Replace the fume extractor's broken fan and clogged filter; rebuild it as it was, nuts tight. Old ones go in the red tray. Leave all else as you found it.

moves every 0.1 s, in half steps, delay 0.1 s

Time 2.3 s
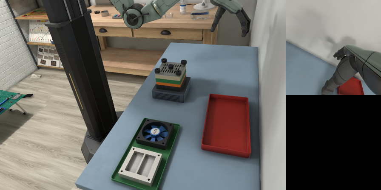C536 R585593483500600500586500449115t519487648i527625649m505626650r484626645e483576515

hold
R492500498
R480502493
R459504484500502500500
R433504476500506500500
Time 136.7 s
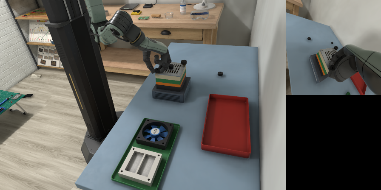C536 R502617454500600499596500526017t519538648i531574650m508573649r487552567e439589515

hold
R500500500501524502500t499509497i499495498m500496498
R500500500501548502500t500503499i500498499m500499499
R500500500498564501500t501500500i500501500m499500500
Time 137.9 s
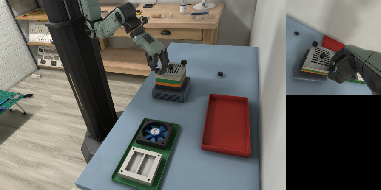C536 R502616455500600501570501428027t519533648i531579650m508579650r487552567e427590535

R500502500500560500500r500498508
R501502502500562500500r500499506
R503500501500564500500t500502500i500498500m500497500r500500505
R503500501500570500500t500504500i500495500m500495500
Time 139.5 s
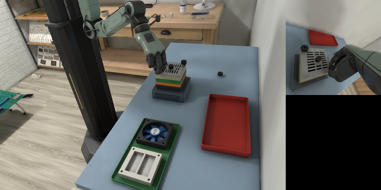C536 R503616455500600500546500411014t521539648i531572649m508573649r487549572e426590535

R499500498500440500500t499518494i498492497m500491496r500501497
R499500498500440500500t499515496i498493498m500492497
R499500498500436500500t499514496i499494498r500501498
R499500498502432499500t499513496i499495498r500502499
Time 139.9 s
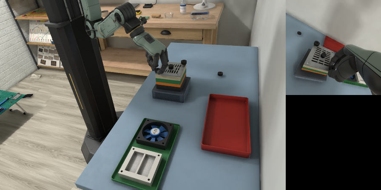C536 R503616455500600500581500441015t520538648i531572649m508574650r487550568e429590534

R499500498502426499500m500493497
R499500498500422500500t499512496
R499500498500424500500t499508498i499497499m500495498
R499500498502434499500t500501500i500499500m500499500r500499500
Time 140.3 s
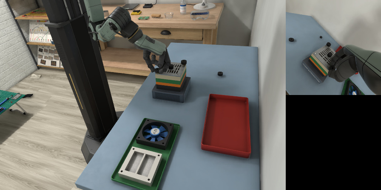C536 R502616455500600499600500492016t520538648i531573649m508574650r487552567e435590524

R499500498503458501500t500499500i500501500m500501500
R499500498503502501500
R500500500502542499500t499499500i500501500m500501500
R498500501500568500500i500501500m500501500
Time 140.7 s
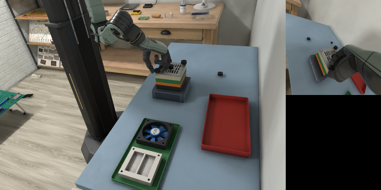C536 R502616454500600500598500519019t521536648i531574649m508575650r487551567e439589516

R499500503498578501500t500496500i500504500m500504500
R501500502498574501500t500497500i500504500
R500500500499568498500
R500500500499564498500t500499500m500501500r500499504
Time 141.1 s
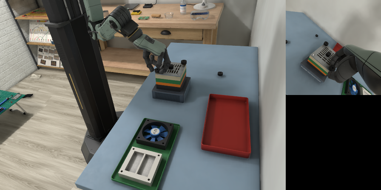C536 R502616455499600501594501465026t520533648i531578649m508579650r487551567e432590529

R501500502498562501500m500501500r500499506
R501500502498560501500r500499506
R501500502498560501500t499499500i500501500r500499507
R503500501498560501500r500499506
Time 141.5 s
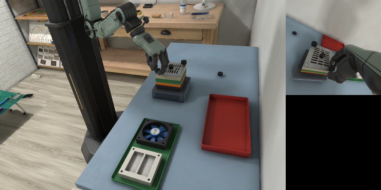C536 R502616455500600501567501426028t520533648i531579650m508580650r487550573e427590535

R503500501500560500500r500499504
R501500502500562500500
R501500502500566500500t500503500i500498500m500496500r500500501
R502500499500570500500t500504500i500496500m500495500r500500501
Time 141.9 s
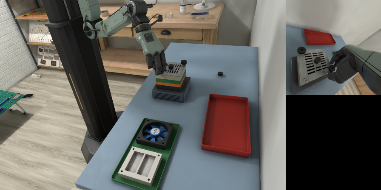C536 R502616455500600500526500403029t519532648i531580650m508580650r487549579e427590533

R502500499501568502500t500504500m500495500
R503500501501558502500t500504500i500496500m500496500
R503500501501532502500i500496500
R500502500501492502500t501507498i499498499m500497498r500500499
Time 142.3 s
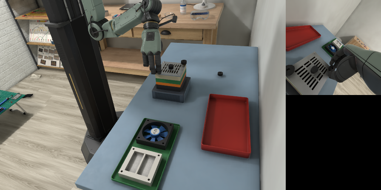C536 R503616455501600499477500403020t519536649i531576650m508574650r487549580e436590527

R500502500501458502500t503519494i498493498m499491496r500500496
R498500501501436502500t504528490i498489496m499487494
R500500500500428500500t502526491r500500496
R499500498499430498500i498487496m500488495r500500497
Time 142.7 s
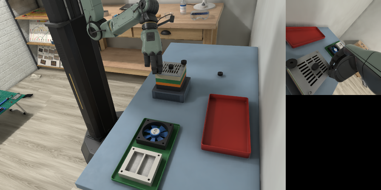C536 R503616455499600500501500400015t521539648i530575649m507572649r487549577e431590529

R499500498499434498500t500524491i498488496r500500497
R500500500499438498500t500522492i498489497m500490496r500500497
R500500500502440499500t499520493i499490497m500491497r500501497
R500500500502440499500t499519494i499491497m500492497r500501497
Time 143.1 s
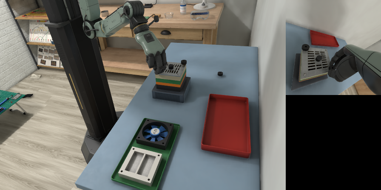C536 R502616455500600500550500413014t521539648i530574649m507572649r487549573e426590535

R502500499500440500500t498517494r500501497
R502500499500440500500t498514496i499493498m500493497r500501497
R500500500500436500500t498514496i499494498
R499500498500432500500t499514496m500494498r499502499
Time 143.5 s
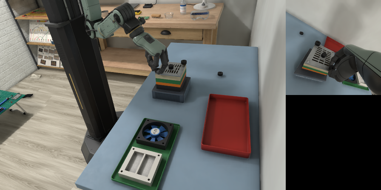C536 R502616455500600500583500445015t520539648i531574649m507572649r487550569e429590533

R499500498502426499500t499513496
R499500498502422499500t499512497i499495499m500494498
R501500497501428502500t499506499i499498500m500497499r500499500
R502500499501438502500t500499500i500499500m500499500r501499500
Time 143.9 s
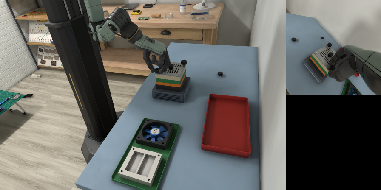C536 R502616454501600500600499497015t520539648i531574649m507573650r486552568e436590522

R500500500501474502500i500500499m500501500
R500502500501518502500i500501499
R499500503501552502500t499500500m500501500
R499500503500572500500t500499500i500502500m500502500
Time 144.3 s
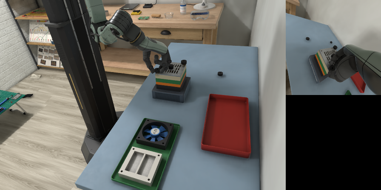C536 R503616454500600500599500516019t520537649i531575649m507573650r487551568e438589517

R499500503500578500500t501496499i500504500m500505499
R501500502500576500500t501496499
R501500502497572499500t500497500i500501501
R500500500497566499500m500502501r500498505
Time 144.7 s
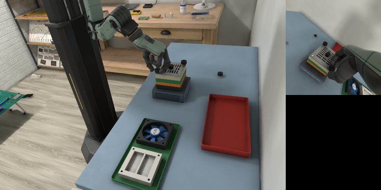C536 R502616454500600501592501462026t520533648i531579649m507578649r487551568e432590530

R498500501498562501500i500500501r500497507
R501500502498560501500r500498508
R503500501497560499500m501500500r500500506
R502500499500562500500r500500505
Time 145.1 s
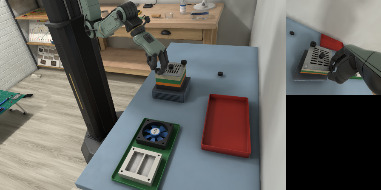C536 R502616455500600500564501423029t519532648i531579650m508580650r487548575e427590535

R500502500500562500500
R501500502498564501500
R501500502498568501500
R502500499501572502500i500497500m500499500
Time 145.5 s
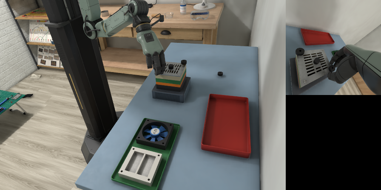C536 R502616455501600500521500402029t519532648i531580650m508580650r487548579e428590532

R502500499501564502500t500504501i500494500m500495500
R503500501501550502500i500494500m500495500
R503500501501530502500t500505500m500495500
R500500500t500503499i499497499m500498499
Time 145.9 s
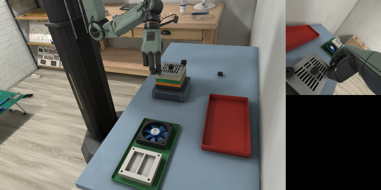C536 R503616455501600499474499403021t520535649i531574650m508576650r487548580e437590526

Rt500507498i499496499m499496499r500500498
Rt501511497i499494498m499495498r500500496
hold
R498500501500486500500t501511497i499493498m500494498r500500496
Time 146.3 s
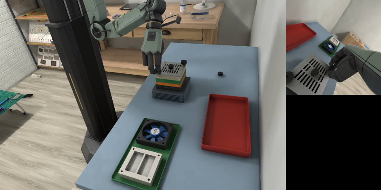C536 R503616455500600500469500405017t520537649i531573650m508575650r487548577e438590525

R498500501500466500500t500510497i499494498r500500497
R498498501502446499500r500500497
R498498501502432499500t500512497i499493498r500501497
R498500501499428498500t500513497m500494497r500501497
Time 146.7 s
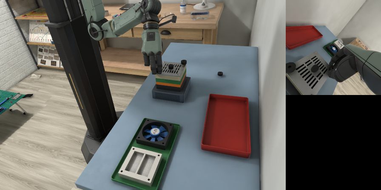C536 R503616455500600500493500400016t520538648i531572650m508574650r487548573e433590528

R498500501499432498500r500501497
R498498501499436498500t500512497m500494498r500501497
R498500501499438498500t500510497i498494498m500494498
R497500499499438498500t500508497m500495498r499502499
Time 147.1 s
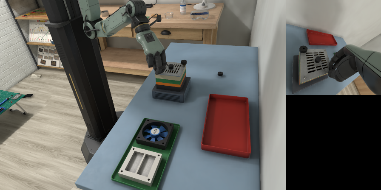C536 R503616455500600500543500410016t520538649i531572650m508574650r487550569e426590534

R497498499500440500500t500507498i499495498m500496498r499502499
R497498499500440500500
R499500498500438500500t500511497i499493498m499494498
R499498498500434500500t500514496i499492498m499492497
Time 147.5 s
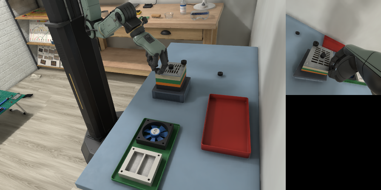C536 R503616455500600500579500438017t520538648i531573650m509575650r486552567e428590534

R497498499502432499500t500515496i498491498
R499500498502426499500
R499500498500422500500t500510497i499494498m500494498
R499498498500430500500t500504499i500498499m500498499
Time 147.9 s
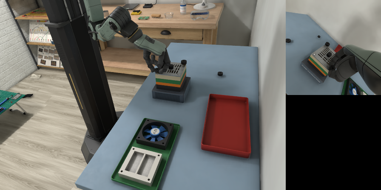C536 R503616455500600500599500486016t519538648i531572650m508574650r486552567e434590525

R499498498503444501500t501500500i500501500m500501500
R499500498503486501500t501500500i500501500
R499500498501530502500t500499500i500501500m500501500
R498498501500560500500i500501500m500501500
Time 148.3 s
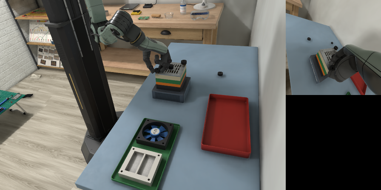C536 R502616454500600500598500521019t521537649i531574650m508575650r486552567e439589516

R499500503500574500500t499497500i500502500m500503500
R501500502500576500500t499496500i500506499m500504500r500499503
R500500500498570501500i499507499r500499506
R500500500497566499500i499504500r500499506
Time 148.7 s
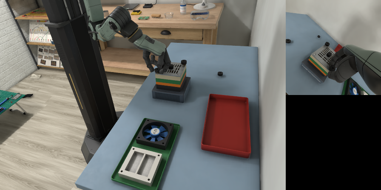C536 R502616455500600501596501471025t520534649i531577650m508578650r486552568e433590528

R501500502497564499500r500499506
R501500502498560501500i500499500r501498505
R501500502498560501500r501498505
R502500499497560499500
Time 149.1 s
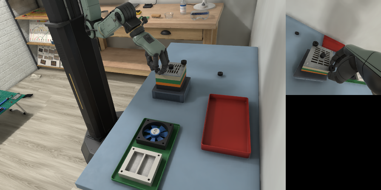C536 R502616455500600501571501429029t519532649i531581650m508580650r486550576e428590535

R502500499500560500500
R501500502500562500500
R501500502500564500500t500502500i500499500m500498500
R503500501501568502500t500505500i500496500m500495500
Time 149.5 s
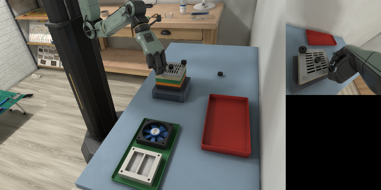C536 R502616455501600500531500405029t519532649i531580650m508580650r487548579e427590533

R503500501501570502500m500495500
R502500499501562502500t500504500i500496500m500495500
R502500499501546502500t500501500i500498500m500499500
R503500501501508502500t501508498i499497499m500497498r500500499
